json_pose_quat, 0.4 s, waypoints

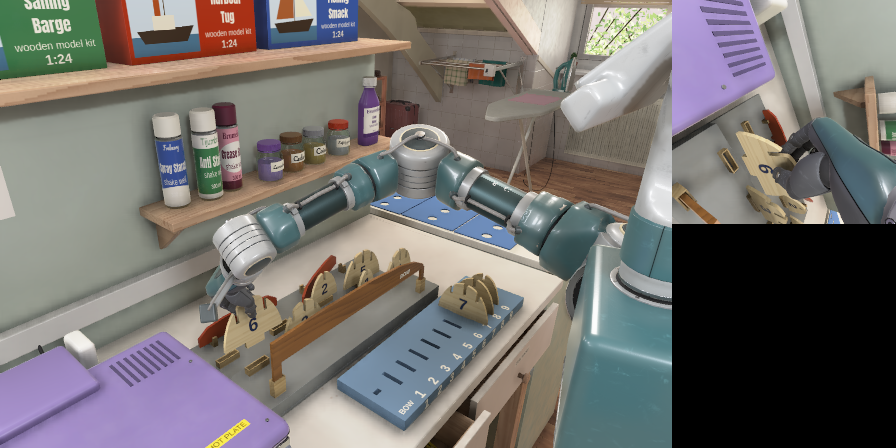R 624 -90 165, -14 -48 -87, 99 -7 -13, 0, tips 16 40 123, 20 57 125, 5 53 125, -12 51 122, -28 60 109. Base. Camera 146 503 686, 41 -81 -42, -89 -45 0
{"arm": {"position": [0.624, -0.090, 0.165], "rotation": [0.125, 0.694, 0.672, -0.225], "gripper": 0.000, "thumb": [0.016, 0.040, 0.123], "index": [0.020, 0.057, 0.125], "middle": [0.005, 0.053, 0.125], "ring": [-0.012, 0.051, 0.122], "little": [-0.028, 0.060, 0.109]}, "base": [0.000, 0.000, 0.000]}

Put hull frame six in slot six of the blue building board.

{"arm": {"position": [0.578, -0.139, 0.240], "rotation": [0.150, 0.605, 0.756, -0.200], "gripper": 0.001, "thumb": [0.017, 0.058, 0.115], "index": [0.020, 0.046, 0.121], "middle": [0.005, 0.046, 0.122], "ring": [-0.012, 0.050, 0.122]}}
